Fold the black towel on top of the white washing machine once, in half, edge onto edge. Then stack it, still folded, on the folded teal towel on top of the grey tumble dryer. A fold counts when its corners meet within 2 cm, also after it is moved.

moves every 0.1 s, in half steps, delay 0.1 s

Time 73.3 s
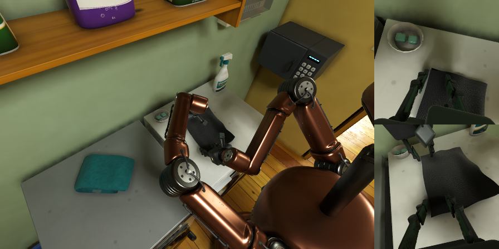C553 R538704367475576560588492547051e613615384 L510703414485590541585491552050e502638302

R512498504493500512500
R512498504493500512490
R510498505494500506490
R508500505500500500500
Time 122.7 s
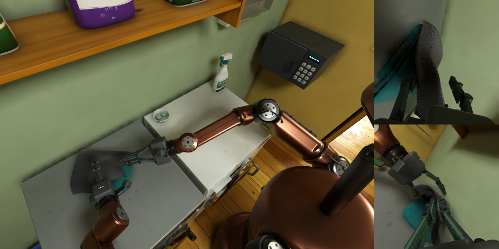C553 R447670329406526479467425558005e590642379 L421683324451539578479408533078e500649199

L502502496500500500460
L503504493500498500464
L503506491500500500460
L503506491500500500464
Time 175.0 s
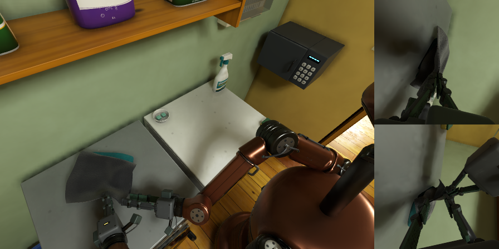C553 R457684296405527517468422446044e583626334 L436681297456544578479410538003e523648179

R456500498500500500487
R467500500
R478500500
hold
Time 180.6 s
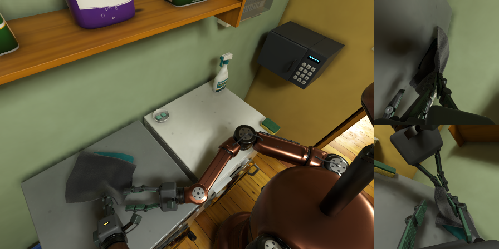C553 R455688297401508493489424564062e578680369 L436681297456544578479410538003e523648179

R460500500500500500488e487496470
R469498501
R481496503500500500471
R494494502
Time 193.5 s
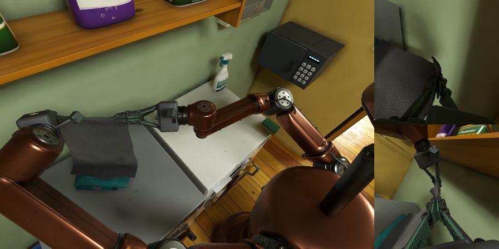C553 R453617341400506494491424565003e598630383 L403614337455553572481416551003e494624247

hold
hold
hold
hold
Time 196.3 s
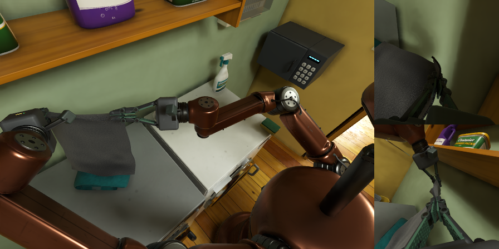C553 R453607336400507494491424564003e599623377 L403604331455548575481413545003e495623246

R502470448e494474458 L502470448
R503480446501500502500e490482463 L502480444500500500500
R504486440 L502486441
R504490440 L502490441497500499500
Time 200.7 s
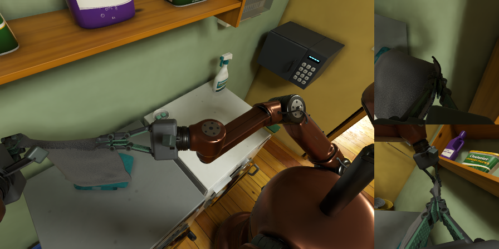C553 R453602310400506494491423563003e594617359 L403600306455550574482414547003e497622235

R502528525497500499500e499516527 L503528522497500499500
R502526532496500501500e504514531 L501526531494500499500
R503524541e506514534 L501522538493500500500
R502524544496500501500 L502522544490500499500
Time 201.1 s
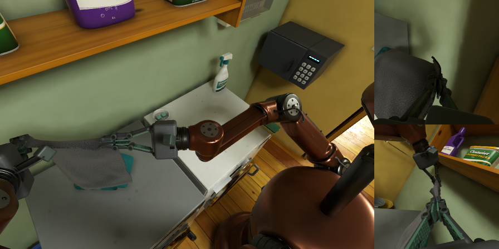C553 R453607314400506494492424565003e594619364 L403604309455551573481414548003e496624232

R502526547496500501500 L502526547490500499500
R500530548494500499500 L501528549
R501530549 L501532549493500500500
R501534549 L501534549493500500500
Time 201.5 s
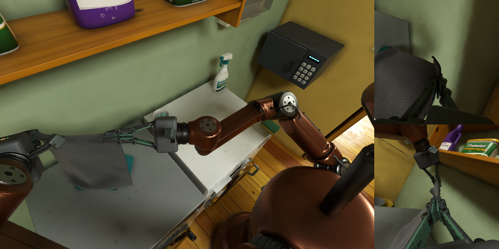C553 R453611321400506494492426566003e595623369 L403608316455554571481417552003e496624236

R501536549497500499500 L501536549493500500500
R501540549496500501500 L501538549493502500500
R501546549 L501542549493500500500e497500517
R501550549496500501500 L501548549493500500500e498502511
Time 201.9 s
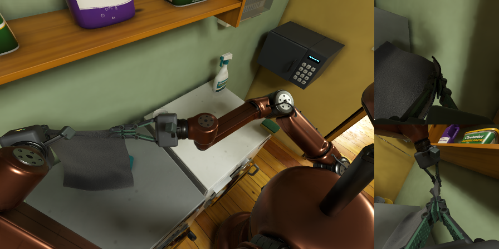C553 R453617328400506494491427568003e595627376 L403614324455557569481419555003e495624239

R500554550 L502552551493500500500
R502554551 L502554551
R501556549497500499500 L501556549494502502500
R500556548496500501500 L500556548493500500500
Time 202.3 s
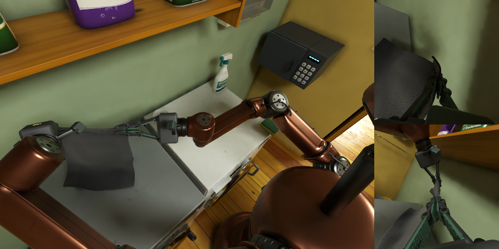C553 R453625336400506494491428569003e596635382 L403622331455559567481421558003e494625241

R500556548 L500556548493500500500
R502556547496500501500e507552536 L503556548493500500500
R502558547e507548533 L502558547493500500500
R501558545496500501500 L502556544493500500500
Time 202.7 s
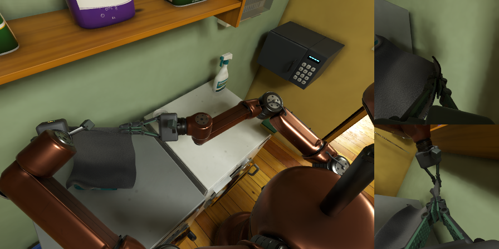C553 R453634343400506494491429570003e596643388 L403631339455562565481423561003e493626244

R501552538 L501550538
R502542532 L502542532496500501500
R501526521 L501526521
R502512511
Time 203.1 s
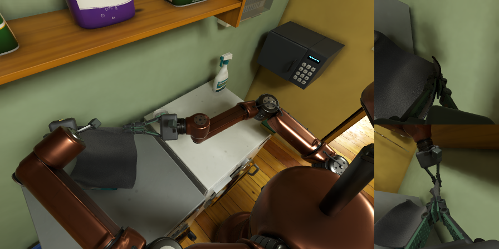C553 R453642349400506493491430571003e597650393 L403639345455563563481424563003e492628247

hold
hold
hold
hold
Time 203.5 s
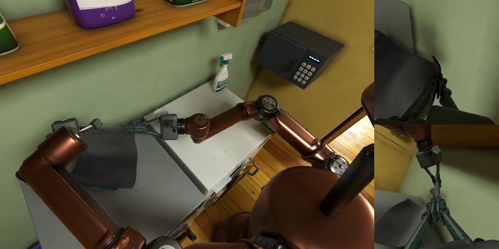C553 R453643350400505493491430571003e598652394 L403640346455563563481425563003e491628247

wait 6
R502492503 L501492504
R503486508 L501486509502502499500
R502480513 L502480513504502499500
R503476515497500499500 L503476515
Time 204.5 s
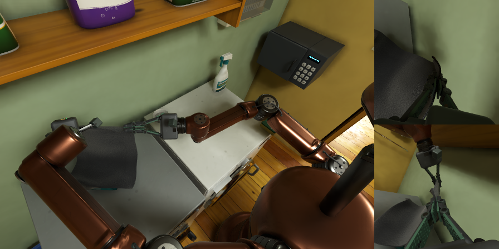C553 R453642351400505493492430571003e598652394 L403639346455563563481424563003e491628248

R500476514 L503476515507500500500
R500478512 L502476513
R501484509
L501490504503500501500
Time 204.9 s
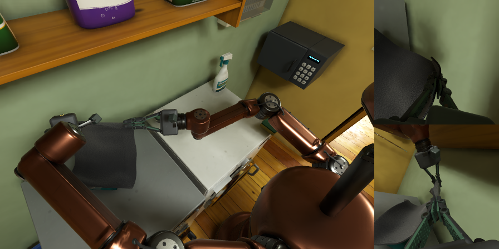C553 R453639353400506493491431572003e599649394 L403636349455561565481422560003e491628250

hold
hold
hold
hold
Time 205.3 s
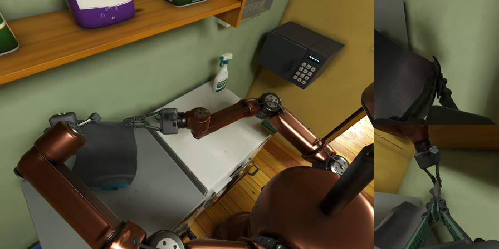C553 R453638353400506493491431572003e599648394 L403635349455561566481422559003e491628250

hold
hold
hold
hold
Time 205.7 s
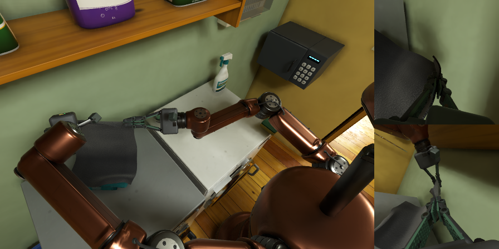C553 R453638353400506493491431572003e599648394 L403635349455561566481422559003e491628250

hold
hold
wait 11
R502492506
R500488514
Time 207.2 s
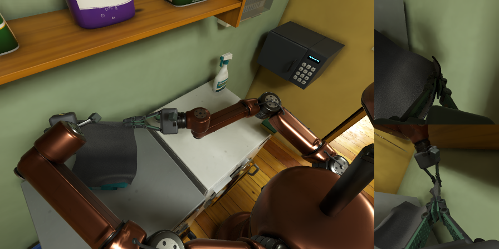C553 R453638353400506493491431572003e599648394 L403635349455561566481422559003e491628250

R499484520
R500484522502500499500
R501486516
hold
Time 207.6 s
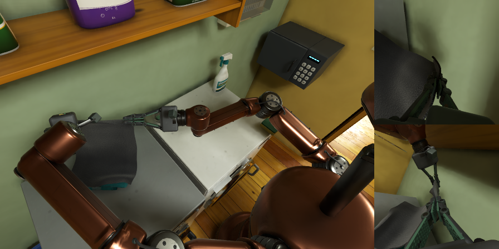C553 R453636356400506493491431572003e600647394 L403635349455561566481422559003e491628250

hold
hold
hold
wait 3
R502492499 L501492494
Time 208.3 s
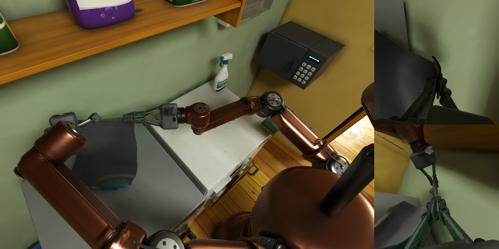C553 R453635357400506493491430571003e600646394 L403635349455561566481422559003e491628250

R501486497 L502484492
R501478497499500503500 L501476487
R501474494 L502472484
R501472494 L502472484
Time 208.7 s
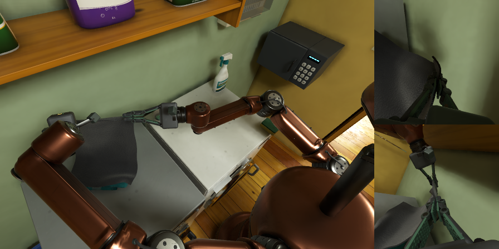C553 R453633356400506493491430571003e600645393 L403633348455561566481422559003e492628250

R499470496 L502472484
R499470496 L502472484
R501474497 L503474486
R502482499 L501482490
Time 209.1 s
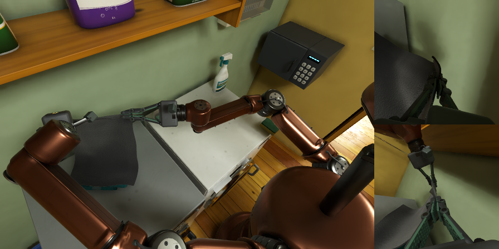C553 R452629356400505493492430571003e600643392 L403629345455561566481422559003e492627251

L501490494
R503494501
hold
hold
hold
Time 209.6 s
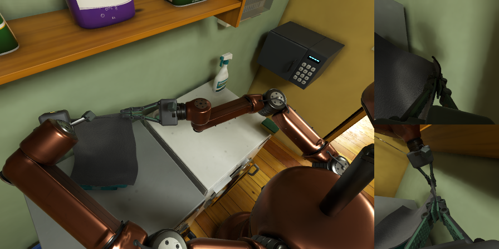C553 R452628356400505493492430571003e600641391 L403628345455561566481422559003e492626251

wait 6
R503512501 L502510506e502498496
R502528503 L502524511502500499500
R503550505 L503544519
R502566506 L504560524
R502576503e497558521 L504572524
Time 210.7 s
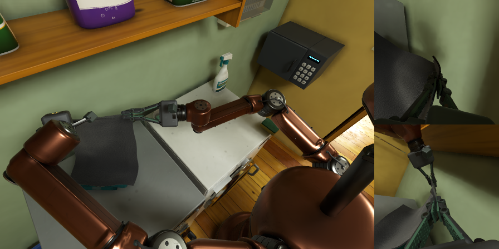C553 R452631356400505493492430571003e600643392 L403630346455560566481422559003e492626250

R504580499e496560519 L503578519
R505580492503500498500e498556516 L503578508503500501500
R505582485508498497500e492554510 L503580498506500501500
R502580477512498497500e494550506 L502580482507500500500
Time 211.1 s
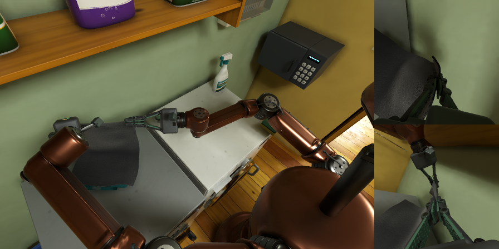C553 R453643356400505494492430571003e599652396 L403642349455560566481421559003e491630246

R502578467513498498500e491544501 L503576472510502501500
R503574460515498497500e488536496 L504572462507506507500
R504572455517498496500e487526492 L504568455506512513500
R502566448518496495500 L503564450503516519500
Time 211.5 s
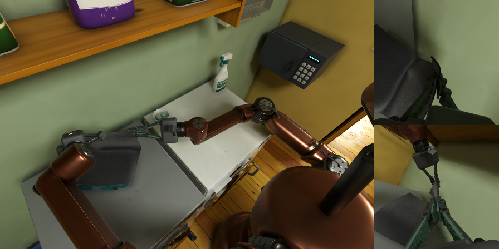C553 R453655352400507493490426566003e598660396 L403654346455557569482419555003e490635237

R502562444519496497500 L503560446502520525500
R501558440521496496500 L503558443501520528500
R503556438521496496500 L504556440501520528500
R504552440520496494500 L503552443502518525500
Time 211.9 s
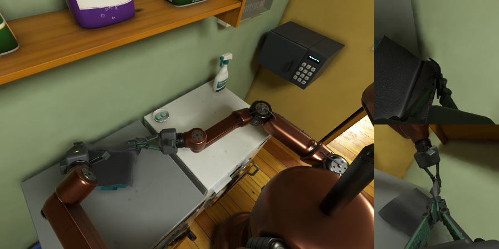C553 R453665344401510492487420559003e595663394 L403664338455551573496417555003e490642224

R503548443522496493500 L504548447504516524500
R503548450522496493500 L503546453504512521500
R501546454523496492500 L503544457505510518500
R501536466518498495500e485480477 L501534466504506514500
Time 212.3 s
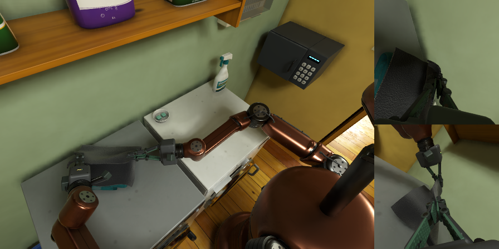C553 R453673335401514491484414549003e592662390 L403672330455544578512417554003e492647214

R502522477514498496500 L502524477
R503514486 L500512486502502506500
R503508491506498498500 L502508492501502504500
R502508492506498498500 L501508494501502504500
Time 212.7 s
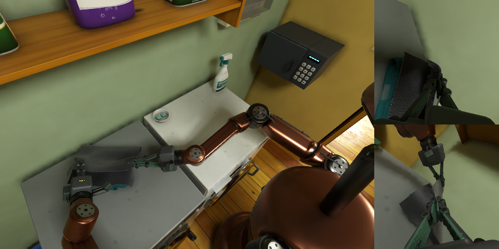C553 R453678331402517492481411542003e590660387 L403677326455540580518416552003e494649209

R502506492 L501508494502502503500e501514490
R502506492506500498500 L502508492502502503500e500520488
R503506493 L502506492502502503500e500522488
R501504494 L502502492e499518491
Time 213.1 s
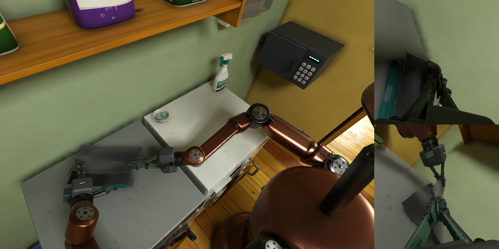C553 R453679329402518491480410539003e590659386 L403678325455539581520416551003e494651208

hold
hold
hold
hold
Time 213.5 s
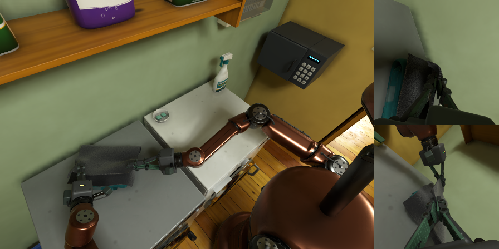C553 R453680329402518492480410538003e589659386 L403679324455538581521416551003e494653207

hold
R505508504507498500500 L505506504
R508520509513498501500 L507516507
R509530511520498501500 L509526511
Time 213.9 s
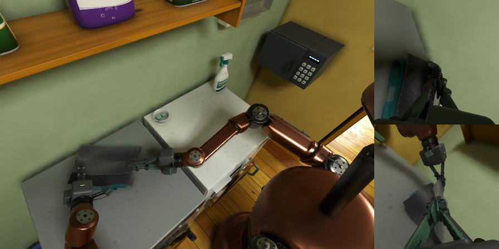C553 R453680329402519492480409537003e589659386 L403679324455538581521416550003e494653207

R511536510522498500500 L510530508500500500500
R509536503525500498500 L508532502501498497500
R509536496527500497500 L508528495503496493500
R507530488527500497500 L506524487505496490500
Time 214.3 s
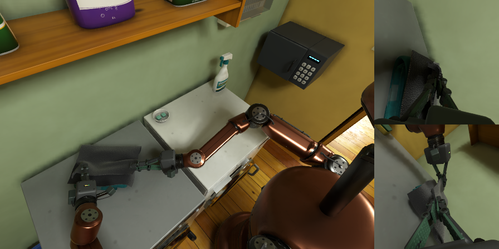C553 R455686330402519493479406526003e590659387 L404684325455538581520416551003e494655207

R505526482525500498500 L504518481508494487500
R505520478522500497500 L502514477509494485500
R504516476521500499500 L502510477510494486500
R504508481 L502504484508496490500
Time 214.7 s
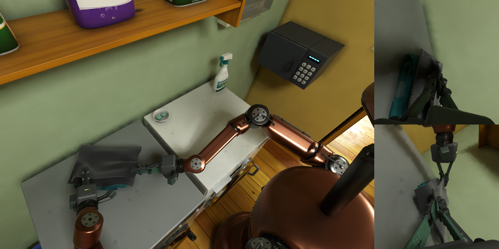C553 R455690328402521496478403514003e588657384 L405687322455538581512413548003e495655205

L503502491
hold
R502500499
hold
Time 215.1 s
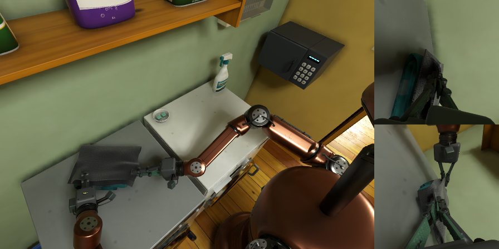C553 R455691326402522497478403510003e587655382 L405688320455538581509412546003e496656203

hold
L500498500
L500498500501498497500
R496498501 L493498500502498496500
R488498500 L488498500503496493500
